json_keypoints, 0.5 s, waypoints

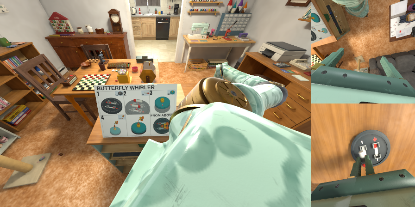R -13 -738 71, -2 0 -100, 68 -73 -1, 12. L 285 219 569, 13 0 -99, -1 100 0, 110. Base. Head -63 46. Camera 83 -72 574, 32 -62 -72, -89 -45 0
{"right": {"points": [-10.8, -738.9, 191.2, -23.9, -726.5, 71.4, -1.9, -750.4, 71.0]}, "left": {"points": [270.0, 219.0, 687.9, 285.1, 283.9, 568.8, 285.8, 153.9, 568.9]}, "base": [0.0, 0.0, 0.000], "head": [-1.100, 0.801]}

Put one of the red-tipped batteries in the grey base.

{"right": {"points": [-10.2, -738.8, 187.0, -18.8, -731.2, 67.1, -5.3, -745.9, 66.9]}, "left": {"points": [269.9, 219.0, 687.9, 285.0, 284.0, 568.8, 285.8, 154.0, 569.0]}}
